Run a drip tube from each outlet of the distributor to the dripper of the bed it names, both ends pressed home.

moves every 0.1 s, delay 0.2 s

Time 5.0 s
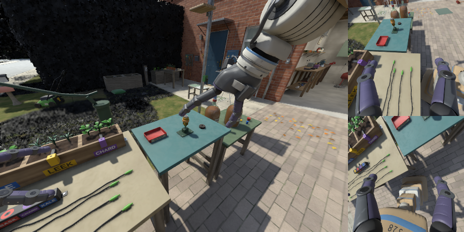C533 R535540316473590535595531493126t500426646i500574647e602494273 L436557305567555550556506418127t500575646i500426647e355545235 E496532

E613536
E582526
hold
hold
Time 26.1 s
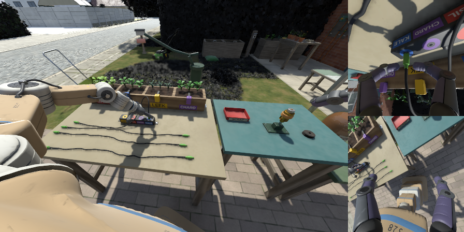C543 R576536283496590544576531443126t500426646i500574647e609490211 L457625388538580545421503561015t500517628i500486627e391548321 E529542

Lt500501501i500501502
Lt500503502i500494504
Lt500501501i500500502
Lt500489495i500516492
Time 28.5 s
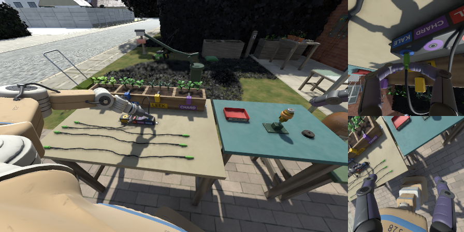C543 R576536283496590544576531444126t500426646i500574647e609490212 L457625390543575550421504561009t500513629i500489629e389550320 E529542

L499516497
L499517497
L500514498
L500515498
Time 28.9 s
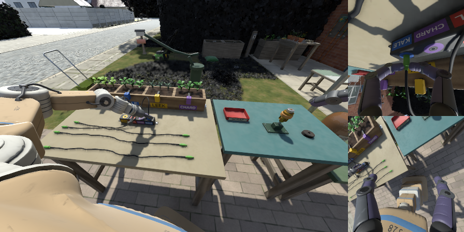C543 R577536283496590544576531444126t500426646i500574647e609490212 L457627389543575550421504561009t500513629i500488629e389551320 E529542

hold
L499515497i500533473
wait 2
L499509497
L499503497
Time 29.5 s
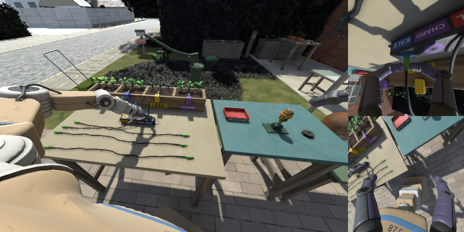C543 R577536283496590544576531444126t500426646i500574647e609490213 L457627390543575551421504561009t500514629i500488629e389551321 E529542

L500499498
L500496498
hold
L500496499
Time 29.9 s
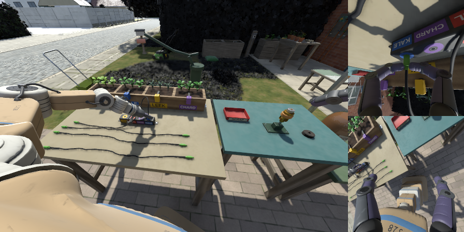C543 R576536283496590544576531443126t500426646i500574647e609490211 L457626388543576549421504562008t500514630i500489630e389550319 E529542

Li500532470
hold
Lt500481486i500527478
Lt500493496i500511494
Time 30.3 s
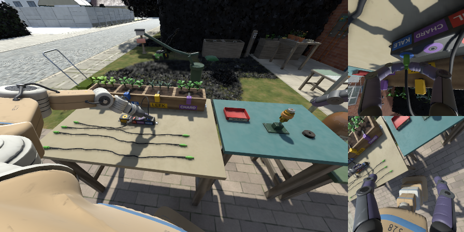C543 R576536283496590544576531443126t500426646i500574647e609490211 L457626388543576549421505562008t500513630i500489630e389550319 E529542

L501497499t500501500i500499500
L501498499t500503500i500497500
L500498498t500505500i500495500
L497494493499500500500t500509500i500491500
L494488487498499499500t500506500
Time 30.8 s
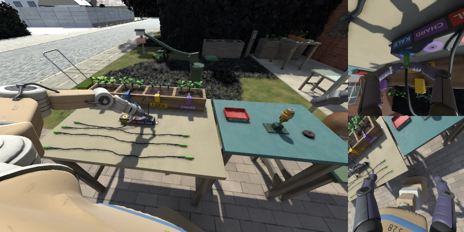C543 R576536283496590544576531443126t500426646i500574647e609490211 L457626388543576549421505561011t500515630i500488630e389550319 E529542

L493480478494495497500t500502500
L493473471488490495500i500498500
L496470467482485493500
L500471466478482491500
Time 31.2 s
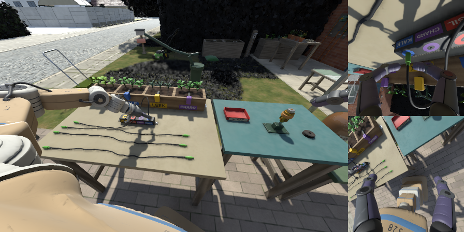C543 R576536283496590544576531443126t500426646i500574647e609490211 L455620382543577547418511557025t500521630i500480630e383546314 E529542

L504472466475480490500
L509474466474480490500
L514475466474480490500
Re500500502 L518477467475480490500e507491507
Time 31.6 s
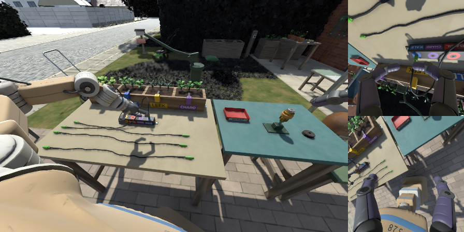C543 R576536283496590544576531443126t500426646i500574647e609490211 L455609368543584533410535527025t500521630i500480630e382542313 E529542

L524481468475479490500
L529485471475479490500
L534492476475480490500
L536497482475481490500
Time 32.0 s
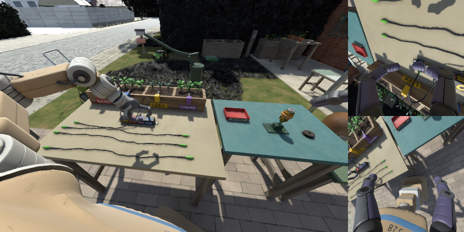C543 R576536283497590544576531443126t500426646i500574647e609490211 L463601355548586517415551484025t500521630i500480630e384540316 E529542

L539505489475480490500
L539512496475480490500
L537518502476479489500
L533522507477479489500
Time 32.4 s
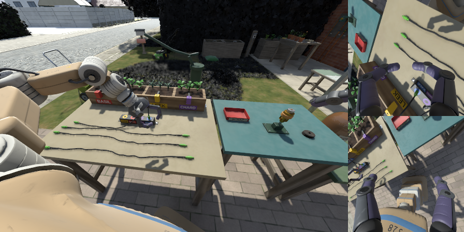C543 R576536283497590544576531443126t500426646i500574647e609490211 L479602349557582502433548444025t500521630i500480630e392543323 E529542

L529526511476479489500
L526529514476480490500
L524533515476479490500
L521534515478479490500
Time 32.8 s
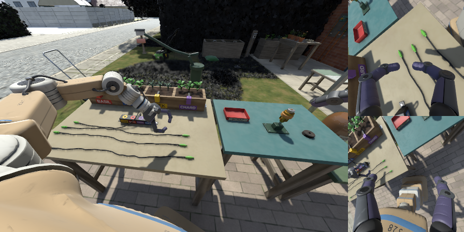C543 R576536283496590544576531443126t500426646i500574647e609490211 L494613353571570492464527411025t500521630i500480630e400551327 E529542

L519535514481482491500
L516533512485486493500e521526502
L512526508492491496500e518519502
L507517504e512511501
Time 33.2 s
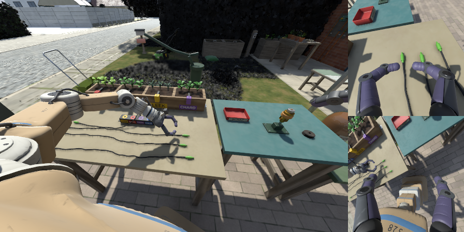C543 R576536283496590544576531443126t500426646i500574647e609490211 L502626358580560492487504401025t500521630i500480630e408563328 E529542

L503507501
hold
hold
L500499500
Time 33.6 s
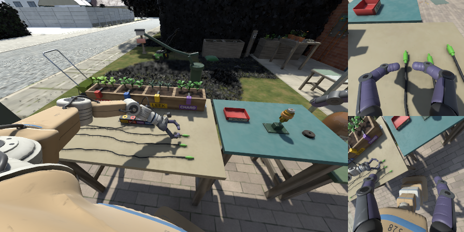C543 R576536283496590544576531443126t500426646i500574647e609490211 L505632360582557494492500400025t500521630i500480630e410566328 E529542

L500499500500500500500
hold
hold
L504502498
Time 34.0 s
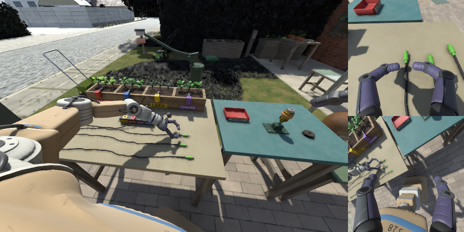C543 R576536283496590544576531443126t500426646i500574647e609490211 L505632360582557494493500400025t500521630i500480630e410566328 E529542

L510506497
L516510497500501500500
L518512497
L516512497500501500500
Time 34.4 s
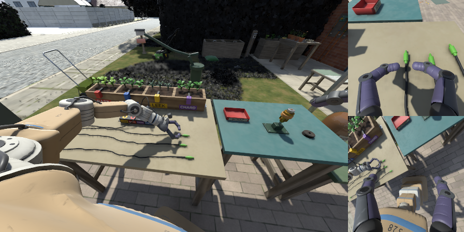C543 R576536283496590544576531443126t500426646i500574647e609490211 L507634360582557494492500400025t500521630i500480630e414568328 E529542

L510510498501501500500
L505507498
L502504499
hold
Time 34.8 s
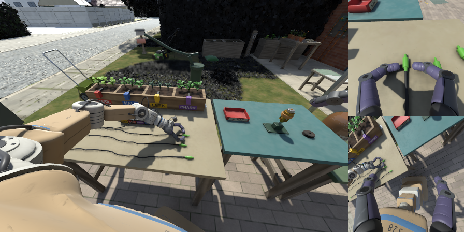C543 R576536283496590544576531443126t500426646i500574647e609490211 L513639359582557492490500400025t500521630i500480630e420571329 E529542

L500500499
hold
hold
Lt500495500i500505500
hold
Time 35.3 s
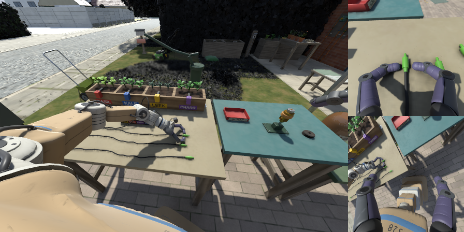C543 R576536283496590544576531443126t500426646i500574647e609490211 L513640359582557492491500400025t500521630i500480630e420571329 E529542

Li500505500
Lt500497500i500505500
Li500505500
Lt500497500i500505500
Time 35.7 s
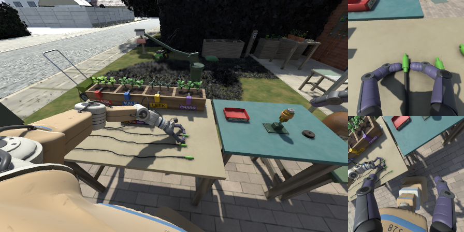C543 R576536283496590544576531443126t500426646i500574647e609490211 L513640359582557492491500400015t500516630i500485630e420571329 E529542

Lt500500501i500500501
Lt500496498i500508496
Lt500491494i500516489
Lt500486490i500522483
L499498499t500487491i500521485
L499495499t500486492i500522485
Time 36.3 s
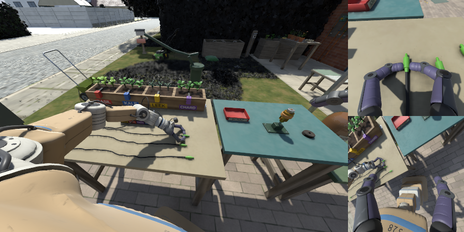C543 R576536283496590544576531443126t500426646i500574647e609490211 L513640359582557492491500400009t500514629i500489630e420572329 E529542

L499491499t500487493i500521487
L500485499t500491495i500516491
L500481499t500494497i500511494
L499479499
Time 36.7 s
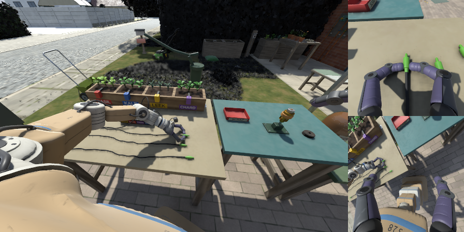C543 R576536283496590544576531443126t500426646i500574647e609490211 L513637359582557493491500400009t500514629i500489630e419570329 E529542

L500480499
L500487498
hold
hold
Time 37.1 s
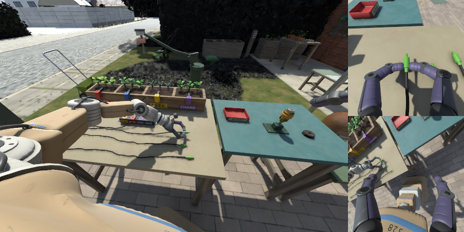C543 R576536283496590544576531443126t500426646i500574647e609490211 L513631359582557493491500400009t500514629i500489630e416567329 E529542

hold
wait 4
L498491499t500491494i500515490
L496482500501501501500t500489494i500517489
L492469503506506503500i500518489
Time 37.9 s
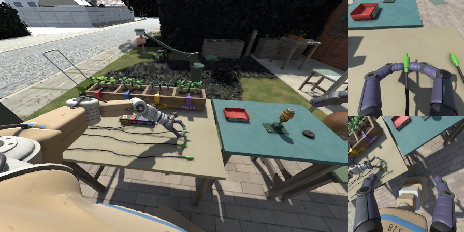C543 R576536283496590544576531443126t500426646i500574647e609490211 L513630359582557492491500400009t500514629i500489630e416567329 E529542

L487460505512511506500e495467508
L483457506517515508500t500487492i500520487e497459510
L479458508520518510500e499459507
L475461509522520511500t500485491i500523484
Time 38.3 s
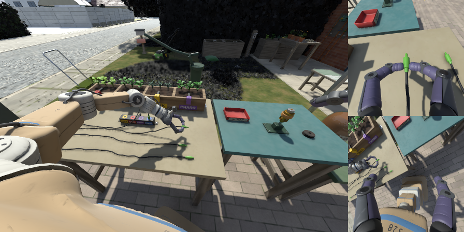C543 R576536283496590544576531443126t500426646i500574647e609490211 L509618361577563491480511403009t500514629i500489630e413555332 E529542

L473464510522521511500t500483488i500526480
L469466512523521512500t500481486i500529476
L467470513522521512500t500479484i500532473
L465475513522521512500t500477482i500534469
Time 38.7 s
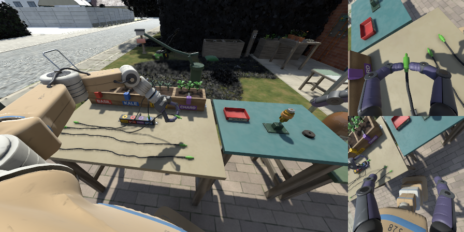C543 R576536283496590544576531443126t500426646i500574647e609490211 L498603366565576493451535420009t500513629i500489630e411540332 E529542

L463480514522520512500
L461485515523520512500
L460490515523520512500
L459495516523521512500
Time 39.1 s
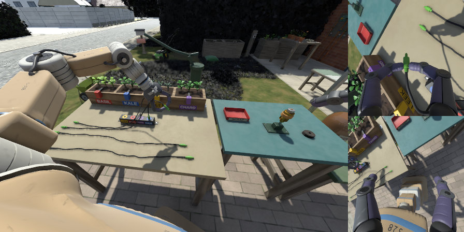C543 R576536283496590544576531443126t500426646i500574647e609490211 L483594372551586502426546451008t500513630i500489631e408530330 E529542

L459501515522520511500e482494490
L461508514522520511500
L462514514523520511500t500480484i500531473
L465520513523520511500t500483488i500527479
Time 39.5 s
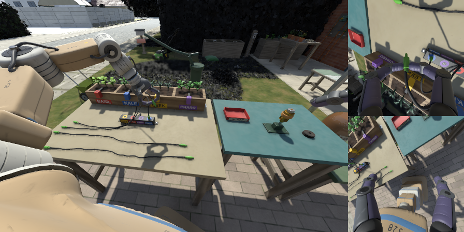C543 R576536283496590544576531443126t500426646i500574647e609490211 L463594380539590520409541496008t500513630i500489631e399528326 E529542

L468526511522520511500
L472531509523520511500t500485490i500524483
L475535508523519511500t500483488i500527479
L482536505519516509500t500481486i500529476
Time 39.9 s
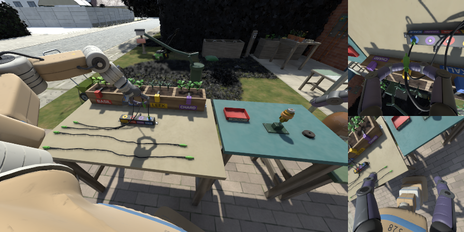C543 R576536283496590544576531444126t500426646i500574647e609490211 L451603386534587535407525529008t500513630i500489631e389535320 E529542

L488537503515513507500t500479484i500532472
L493529501509508504500t500477482i500534468
L496519500505503502500
L499509499t500478483i500533470
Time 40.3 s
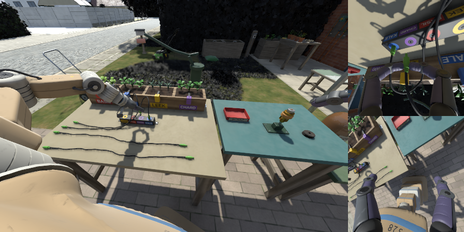C543 R576536283496590544576531443126t500426646i500574647e610490211 L444619389533581549415504552008t500513630i500489631e385541316 E529542

Lt500481486i500529476
Lt500484489i500525481
Lt500488492i500521486
Lt500489493i500519487
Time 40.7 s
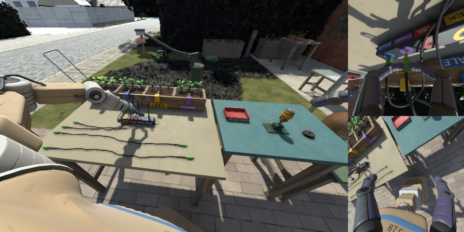C543 R576536283496590544576531443126t500426646i500574647e609490211 L443622389533580550415501553008t500513630i500489631e385542316 E529542

hold
L501498499
hold
L501497499
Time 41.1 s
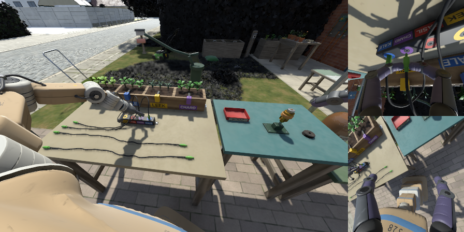C543 R576536283496590544576531443126t500426646i500574647e609490211 L443622389533580550415502553008t500513630i500489631e385542316 E529542

hold
hold
hold
L500501500500500499500
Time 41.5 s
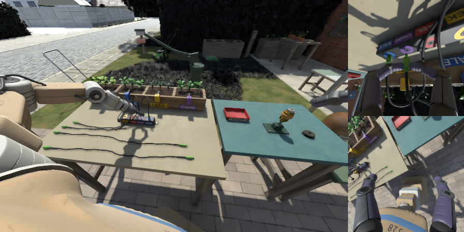C543 R576536283496590544576531443126t500426646i500574647e609490211 L443622389533580550415502553008t500513630i500489631e385542317 E529542

L499503500
L499504500
L500505499
L500505499
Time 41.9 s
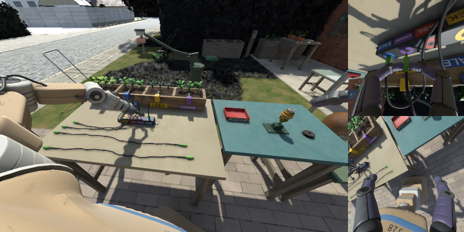C543 R576536283496590544576531443126t500426646i500574647e609490211 L443623389534580550415503553008t500513630i500489631e386543317 E529542

L500504499
L500502498
Lt500486491i500522484
Lt500484490i500525481
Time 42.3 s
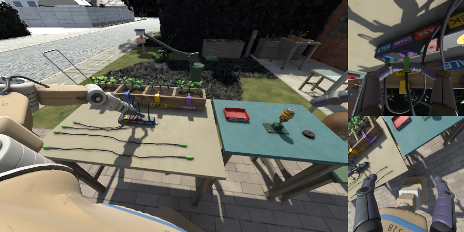C543 R576536283496590544576531443126t500426646i500574647e609490211 L443625390534579550415503553009t500513630i500489631e386543317 E529542

Lt500482487i500528477
Lt500480486i500530474
Lt500478483i500533470
Lt500477482i500534468
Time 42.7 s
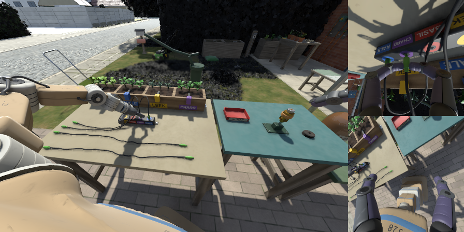C543 R576536283496590544576531443126t500426646i500574647e609490211 L443625390534579550415502553008t500513630i500489631e386543317 E529542

hold
L500502498
L500505498
L500506498
